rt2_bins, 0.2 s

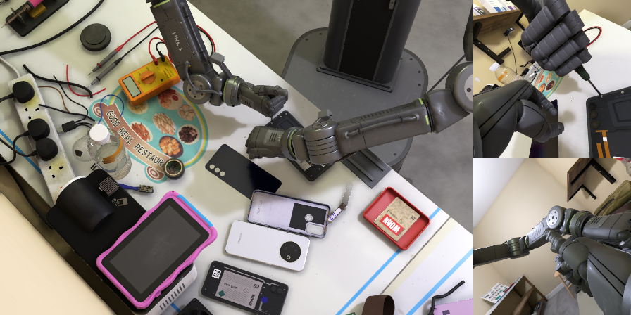R 374 -88 133, -64 76 8, 76 63 16, 0, tips 59 78 67, 19 36 49, 5 34 43, -10 33 39, -23 30 41. L 488 -124 38, 0 -21 -98, 0 98 -21, 6, tips 13 -26 104, 13 -53 105, 6 -37 63, -8 -34 55, -18 -33 50. Base. Camera 1045 67 1380, -36 -16 -92, -34 94 -3

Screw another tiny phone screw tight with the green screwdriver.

0 128 128 128 128 128 128 255 128 128 128 128 128 128 128 128 128 128 128 128 128 128 128 128 128 128 128 128 128 237 128 128 128 128 128 128 128 128 128 128 128 128 128 128 128 128 128 128
